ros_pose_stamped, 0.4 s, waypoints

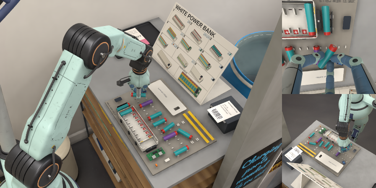R 457 262 70, 0 8 -100, 48 87 8, 13, tips 0 -20 146, 8 8 143, -8 8 143. Base. Camera 40 -531 1062, 32 59 -74, 88 -48 0
pose: {position: {x: 0.4569, y: 0.2617, z: 0.0700}, orientation: {x: -0.250, y: -0.967, z: -0.042, w: 0.009}}
gripper: {position: 0.0126}
thumb: {thumb_x: 0.0000, thumb_y: -0.0198, thumb_z: 0.1457}
index: {index_x: 0.0078, index_y: 0.0085, index_z: 0.1427}
middle: {middle_x: -0.0080, middle_y: 0.0084, middle_z: 0.1430}
base: {forward: 0.0000, left: 0.0000, turn_left: 0.000}

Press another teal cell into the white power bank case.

pose: {position: {x: 0.4403, y: 0.2463, z: 0.0701}, orientation: {x: -0.500, y: -0.862, z: -0.075, w: 0.045}}
gripper: {position: 0.0000}
thumb: {thumb_x: 0.0000, thumb_y: -0.0101, thumb_z: 0.1417}
index: {index_x: 0.0044, index_y: 0.0020, index_z: 0.1397}
middle: {middle_x: -0.0048, middle_y: 0.0030, middle_z: 0.1395}
base: {forward: -0.0001, left: -0.0001, turn_left: 0.000}
